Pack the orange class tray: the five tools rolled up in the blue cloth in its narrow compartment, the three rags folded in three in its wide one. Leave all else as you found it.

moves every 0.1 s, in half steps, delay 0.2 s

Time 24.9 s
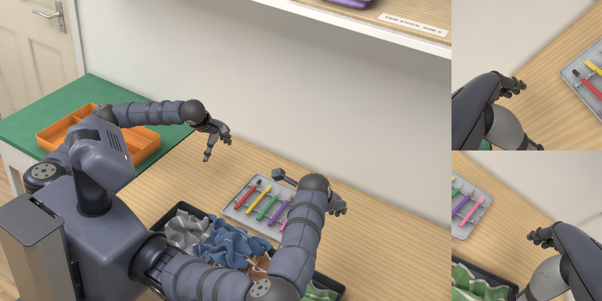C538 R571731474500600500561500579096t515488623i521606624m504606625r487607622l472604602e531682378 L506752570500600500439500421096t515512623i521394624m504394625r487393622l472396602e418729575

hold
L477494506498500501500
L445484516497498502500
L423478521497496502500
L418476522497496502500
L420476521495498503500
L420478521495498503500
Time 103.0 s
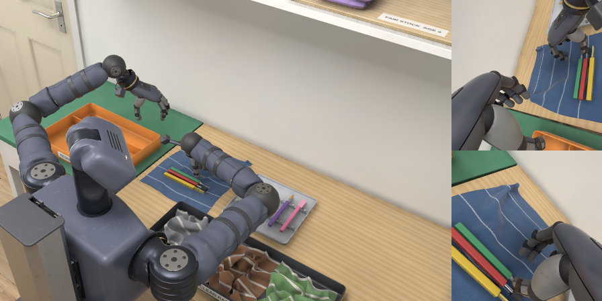C538 R494781576500600500531500595032t515523625i524570625m507570625r490540566l478539559e536730491 L449744602499600509401500487062t515492625i521415625m504415625r487414622l472412609e357726570

R561500465498466501500
R560500467500466500500
R558500465500466500500e541498440
R560500467500466500500 Le500500500
R560498467500466500500
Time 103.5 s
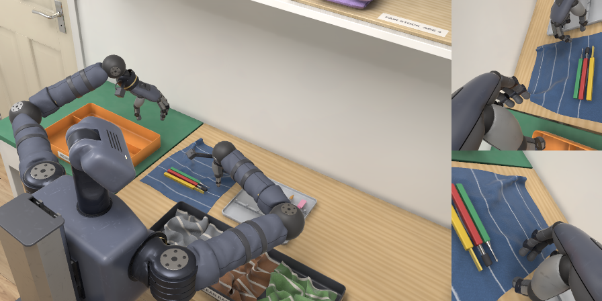C538 R510781567500600500499500600032t515523625i524570625m507570625r490540566l478539559e551732475 L449744602499600509401500487062t515492625i521415625m504415625r487414622l472412609e357726570

R560498467500464500500
R558502465498464501500
R560500467500466500500
R560500467500466500500
R560500467500466500500
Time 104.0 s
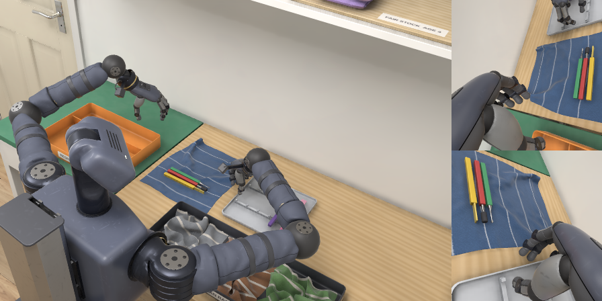C538 R526781557500600500467500594032t515523625i524570625m507570625r490540566l478539559e559733460 L449744602499600509401500487062t515492625i521415625m504415625r487414622l472412609e357726570

R558502465500464500500
R557500466500464500500
R560500467499466498500
R560500467499466498500
R560500467500464500500
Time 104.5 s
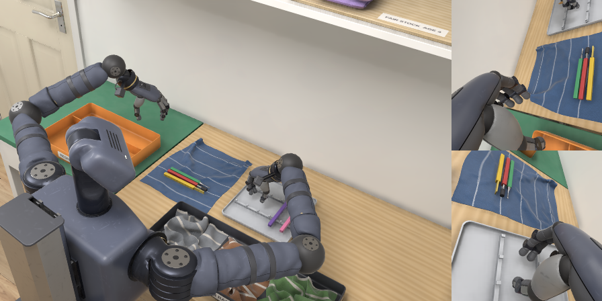C538 R542781548499600500439499579032t515523625i524570625m507570625r490540566l478539559e562737452 L449744602499600509401500487062t515492625i521415625m504415625r487414622l472412609e357726570

R558500468500464500500
R555502470500468500500
R532510480499480498500e498498504
R510520493e499500503
R500524500e498508501
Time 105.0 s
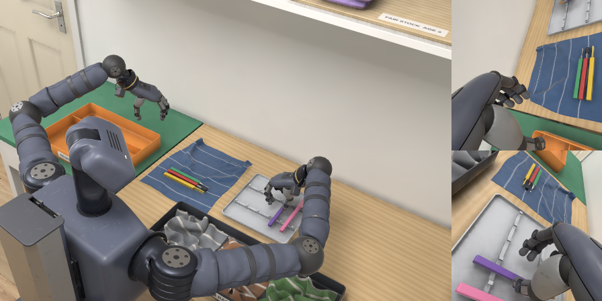C538 R558781540499600501418499557032t515523625i524570625m507570625r490540566l478539559e561739453 L449744602499600509401500487062t515492625i521415625m504415625r487414622l472412609e357726570

R500526500e498510501
R500526500e499508498
R500524500
R500514500
hold
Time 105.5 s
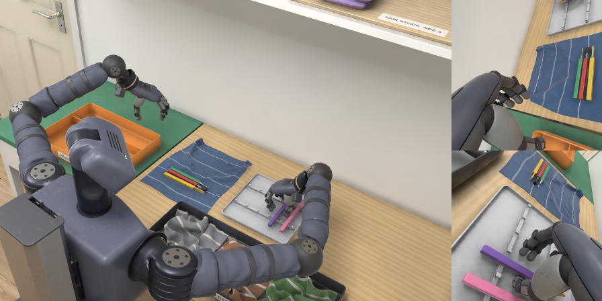C538 R558788539500600500417500556032t515523625i524570625m507570625r490540566l478539559e561740453 L449744602499600509401500487062t515492625i521415625m504415625r487414622l472412609e358726570

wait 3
Rt500506500i500495500m500495500
hold
Rt500506500i500495500m500495500
Rt500505500i500495500m500495500
Rt500504500i500495500m500495500
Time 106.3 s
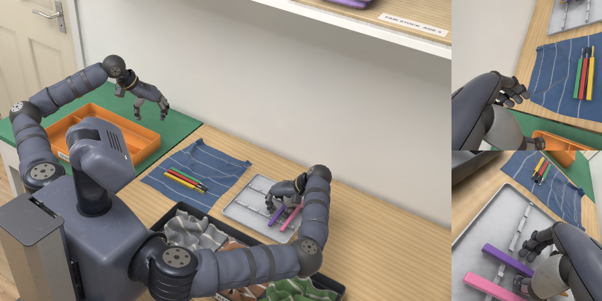C538 R558789539500600500417500556024t515527625i524567625m507567625r490540566l478539559e561741453 L449744602499600509401500487062t515492625i521415625m504415625r487414622l472412609e358726570

Rt500505500i500495500m500495500
Rt500505500i500494500m500495500
Rt500505500i500494500m500495500
Rt500501500i500494500m500495500
Rt500505498i499498499m500498499
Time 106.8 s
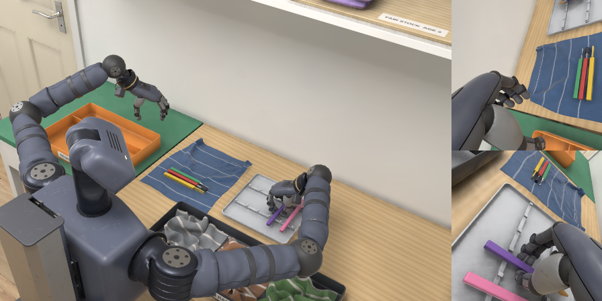C538 R558789539500600500417500556011t515534625i524560626m507560625r490540566l478539559e561741453 L449744602499600509401500487062t515492625i521415625m504415625r487414622l472412609e358726570

Rt501511496i499497498m499497498r500500498l501500499
Rt502517494i498495497m499495497r500500497l501500497
Rm499494497
Ri498492497m500493496r500500497
Rr500500497l500500498
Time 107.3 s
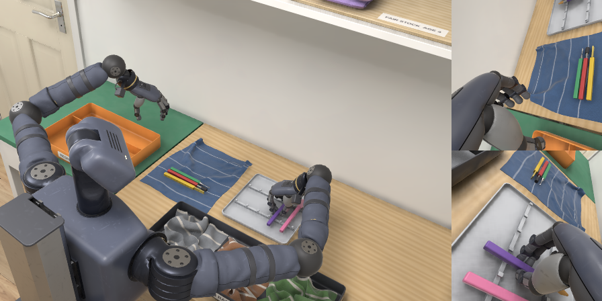C538 R558789539500600500417500556008t515535624i524558626m506558626r490540565l479539558e561741453 L449744602499600509401500487062t515492625i521415625m504415625r487414622l472412609e358726570

Rm500493497l500500498
Rr500500497l500500498
R500488500r500500497l500501498
R500466500
R500450500r500501497l500501498
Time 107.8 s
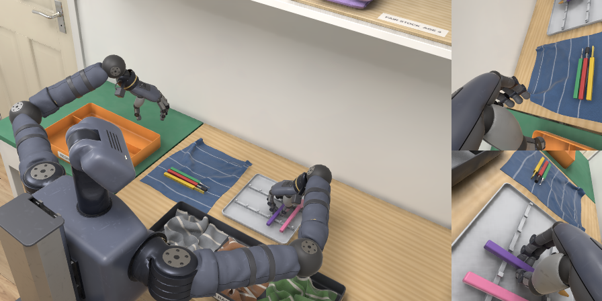C538 R558789539500600500417500556007t515536624i523558625m507558625r490540561l479540555e561741453 L449744602499600509401500487062t515492625i521415625m504415625r487414622l472412609e358726570

R499446498
R485460506500508500500
R462484519500522500500t501514496r499501499l500501499
R444498528500530500500
R438502530500534500500e503494493
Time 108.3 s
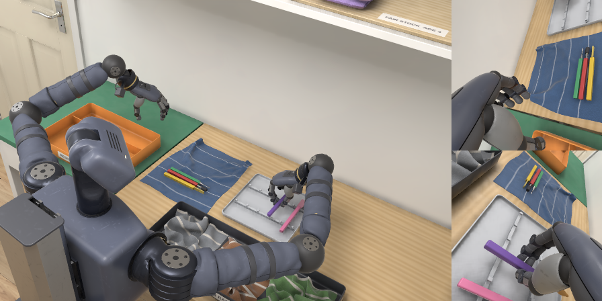C538 R557778540500600500419500558007t515536624i523558625m507558625r491541557l478541552e562737453 L449744602499600509401500487062t515492625i521415625m504415625r487414622l472412609e358726570

R437504529501534502500r500502499l500500499e503490493
R439502527501534502500
R437502529500534500500
R438502530500536500500
R438502530500536500500
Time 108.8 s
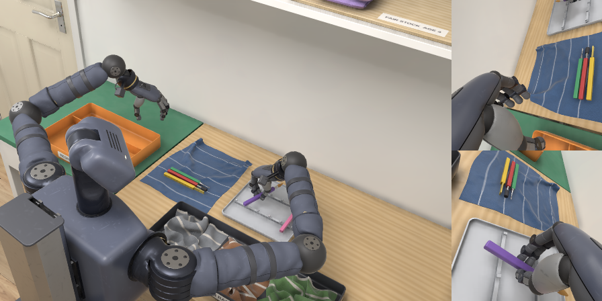C538 R541778548500600500440500580007t515536624i523558625m507558625r490543556l478542551e562736452 L449744602499600509401500487062t515492625i521415625m504415625r487414622l472412609e358726570

R438502530500534500500
R438504530501534502500
R438502530501534502500
R437502529500536500500e482482541
R439504527500536500500e476480550
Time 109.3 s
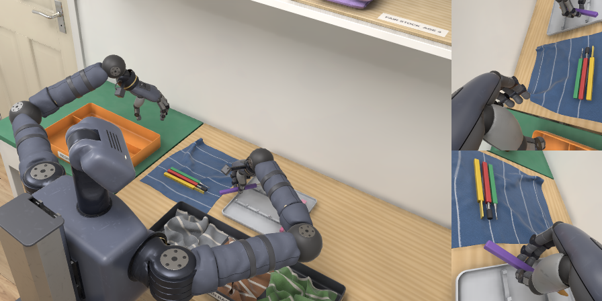C538 R524779556500600500468500595007t515536624i523558625m507558625r490543556l478542551e560733459 L449744602499600509401500487062t515492625i521415625m504415625r487414622l472412609e358726570

R438502530500534500500e471490554 Le500504500
R438502530500534500500e467496559
R438500530500536500500
R440502529500536500500
R440504529500534500500
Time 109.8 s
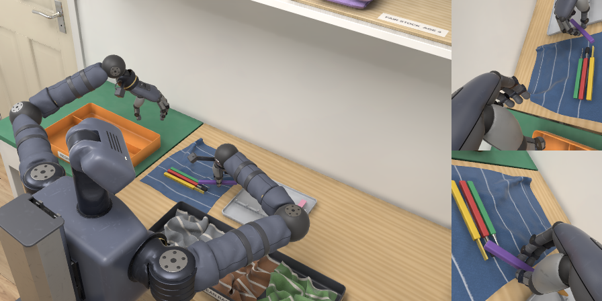C538 R507780564500600500500500600007t515536624i523558625m507558625r490543556l478542551e553730473 L449744602499600509401500487062t515492625i521415625m504415625r487414622l472412609e358726570

R437504529500534500500
R437504529500534500500
R437502529500534500500
R438502530500534500500e427494557
R438502530502534499500
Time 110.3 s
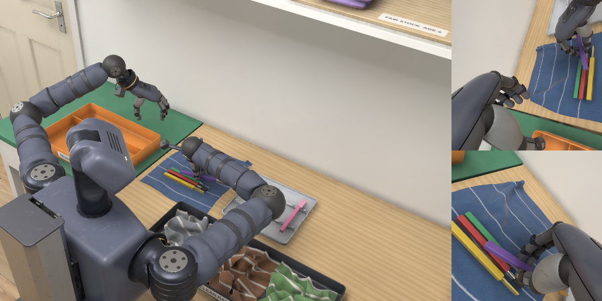C538 R490781572500600500532500595007t515536624i523558625m507558625r490543556l478542551e538730489 L449744602499600509401500487062t515492625i521415625m504415625r487414622l472412609e358726570

R453508523502526499500
R477520509500514500500
R498526501
R503528498
R502522499e500520500
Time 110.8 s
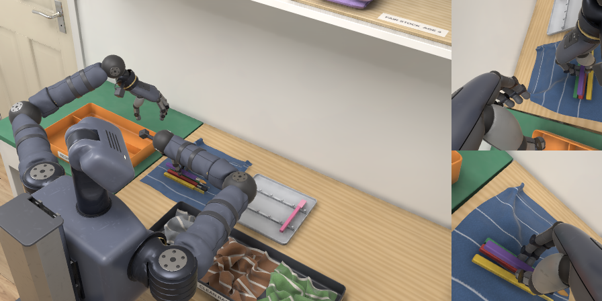C538 R477783578500600500555500583007t515536624i523558625m507558625r490543556l478542551e522730501 L449744602499600508401500487062t515492625i521415625m504415625r487414622l472412609e358726570

Rt501514495i499493498e502516499 Le498498501
hold
hold
hold
R500500500
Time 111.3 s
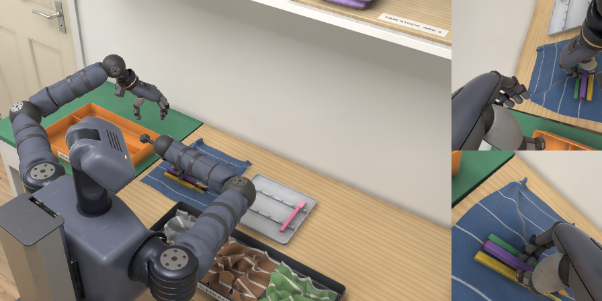C538 R477787578500600500555500583007t515536624i524558626m507558625r490543556l478542551e522734500 L449744602499600509401500487062t515492625i521415625m504415625r487414622l472412609e358726570

Rt501510497i499495498m499494497
Rt500503499i500498499m500498499
Rt500499500i500501500m500501500
Rt500498500i500502500m500502500
Rt500497500i500504500m500503500
Rt500496500i500505500m500504500
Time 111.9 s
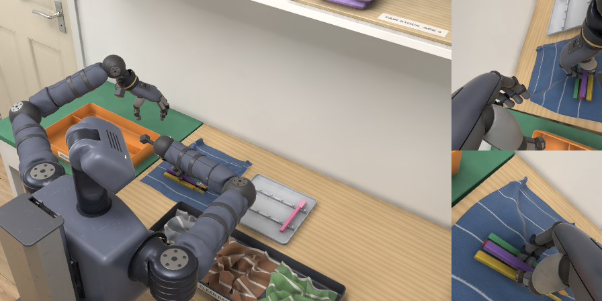C538 R477788578500600500555500583009t515534624i524559625m507559625r490543556l478542551e522734500 L449744602499600509401500487062t515492625i521415625m504415625r487414622l472412609e357726570

Rt500493500i500508500m500507500r500498504l501499504
Ri500506500r500499503l500499503
Ri500503500r500498507l501498506
Rr500499504l500499503
Rr500500504
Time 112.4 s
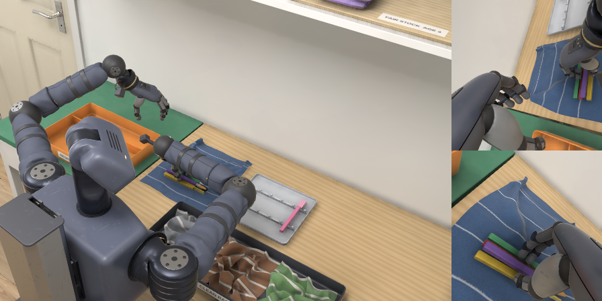C538 R477788578500600500555500583024t514528624i524567625m506566625r490542558l478541553e522734500 L449744602499600509401500487062t515492625i521415625m504415625r487414622l472412609e357726570

Rr500500502l500500502
Rr500500502
Rr500500502
Rr500500502l501500502
Rr500499501
Rr500499501
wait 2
R500486500t501497500i500503500m500503500
R500470500
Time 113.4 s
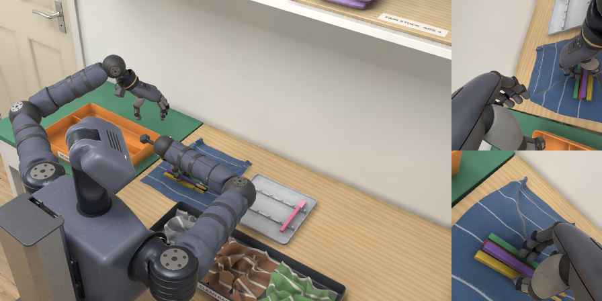C538 R477788578500600500555500583026t514526624i524567626m506567625r490540566l479539559e522734500 L449744602499600509401500487062t515492625i521415625m504415625r487414622l472412609e357726570

R500464500
R505468497500496500500
R529480485500484500500
R556494472500472500500
R570500464500468500500e581498445
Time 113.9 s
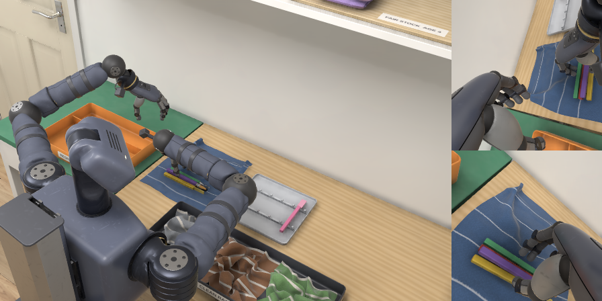C538 R477781578500600500555500584032t515523624i524570626m506570625r490540566l479539559e522731500 L449744602499600509401500487062t515492625i521415625m504415625r487414622l472412609e357726570

R570500464500466500500e580496436 Le500500500
R568500465500466500500e573498433
R567500466500466500500
R568502465498466501500
R568500465498466501500
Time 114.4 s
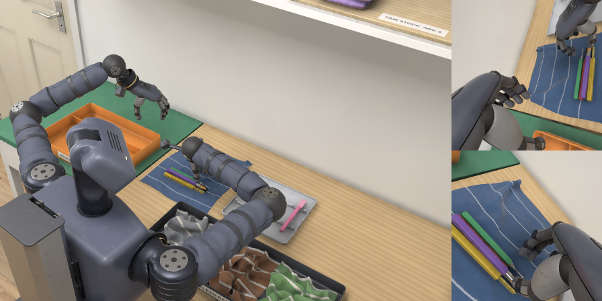C538 R495780570500600500528500596032t515523624i524570626m506570625r490540566l479539559e542730485 L449744602499600509401500487062t515492625i521415625m504415625r487414622l472412609e358726570

R568500465500466500500
R567500466500466500500
R568500465500466500500
R569500467500466500500e529500439
R569500467500466500500e523500445
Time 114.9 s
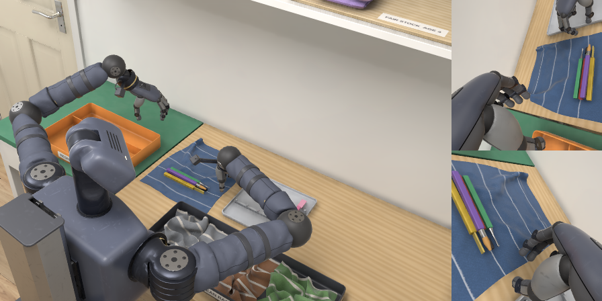C538 R513780560500600500496500600032t515523624i524570626m506570625r490540566l479539559e556732467 L449744602499600509401500487062t515492625i521415625m504415625r487414622l472412609e358726570

R568500465500464500500
R568502465500464500500
R568502465500466500500
R568500465500466500500
R568500465500464500500
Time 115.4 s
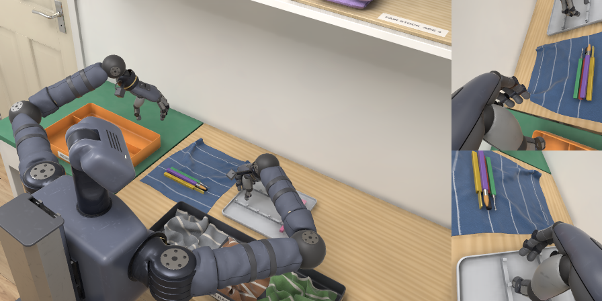C538 R532780551500600500464500593032t515523624i524570626m506570625r490540566l479539559e562734452 L449744602499600509401500487062t515492625i521415625m504415625r487414622l472412609e357726570

R568500465499464498500
R567500466499464498500
R567500466500466500500e501500497
R568502465500466500500e500494507
R569500467499466498500
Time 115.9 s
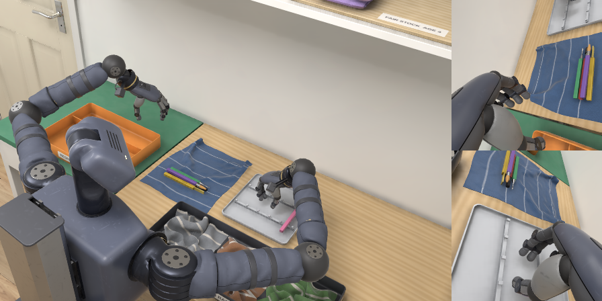C538 R550780542500600500436500577032t515523624i524570626m506570625r490540566l479539559e563738447 L449744602499600509401500487062t515492625i521415625m504415625r487414622l472412609e357726570

R563502469499468498500
R538512481500478500500
R513520494
R500526500
R500526500
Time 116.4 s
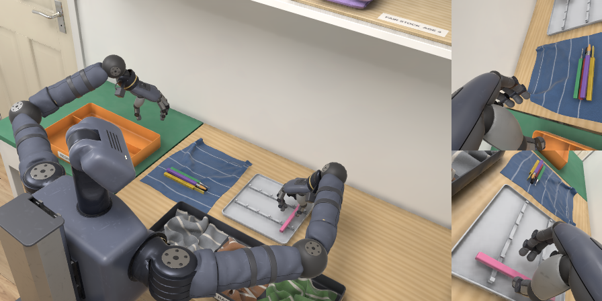C538 R567781534499600500417499556032t515523624i524570626m506570625r490540566l479539559e563737450 L449744602499600509401500487062t515492625i521415625m504415625r487414622l472412609e357726570

R500524500
R500522500
R500514500
hold
R498500501
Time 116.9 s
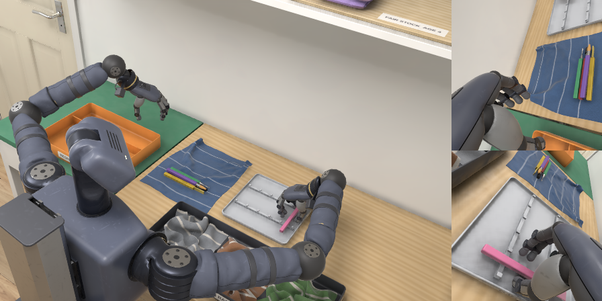C538 R567788534500600500417500556032t515523624i524570626m506570625r490540566l479539559e562741450 L449744602499600509401500487062t515492625i521415625m504415625r487414622l472412609e357726570

hold
hold
hold
Rt500506500i500494500m500495500
hold
Rt500506500i500494500m500495500
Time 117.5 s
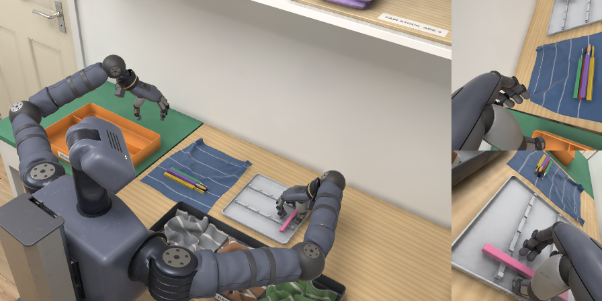C538 R567789534500600500417500556032t515523624i524570626m506570625r490540566l479539559e562741450 L449744602499600509401500487062t515492625i521415625m504415625r487414622l472412609e357726570

Rt500505500i500494500m500494500
Rt500504500i500494500m500494500
Rt500504500i500494500m500494500
Rt500505500i500494500m500494500
Rt499505500i500494500m500494500
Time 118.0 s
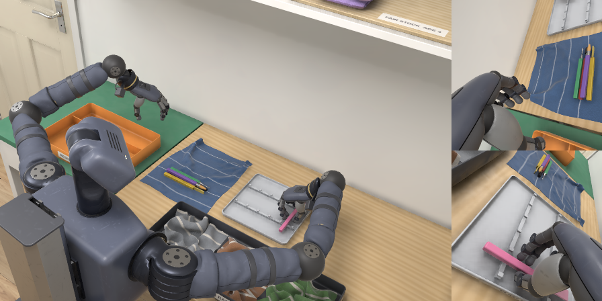C538 R567789534500600500417500556014t515532625i524560626m506561626r490540566l479539559e562741450 L449744602499600509401500487062t515492625i521415625m504415625r487414622l472412609e357726570

Rt499500500i500498500m500494500
Rt500506498i499496498m500498498
Rt501512496i498495498m499496497r500500497l500500498
Rt502518494i498493497m499495496
Rr500500497l501500497
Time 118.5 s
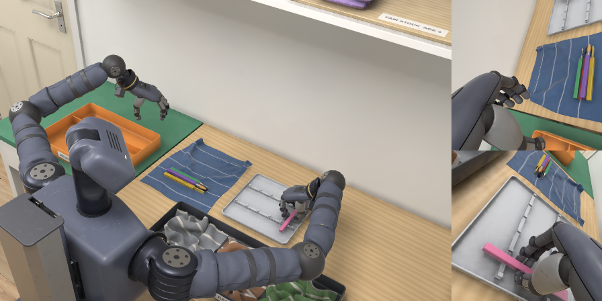C538 R567789534500600500417500556009t515532625i524556626m507556626r490540566l479539559e562741450 L449744602499600509401500487062t515492625i521415625m504415625r487414622l472412609e357726570

Ri499492497m500493497r500500497
Rr500500497l501501498
Rr500500497l500500498
hold
R499488498r500500497l500500498
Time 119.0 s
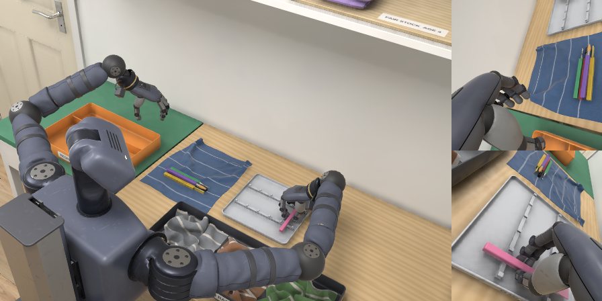C538 R567789534500600500417500556007t515534624i524556626m507557625r490540561l479540556e562741450 L449744602499600509401500487062t515492625i521415625m504415625r487414622l472412609e357726570

R499466498
R500450500
R500446500r500501498l500501498
R486458507500508500500e504478495
R461480522500520500500e505486489
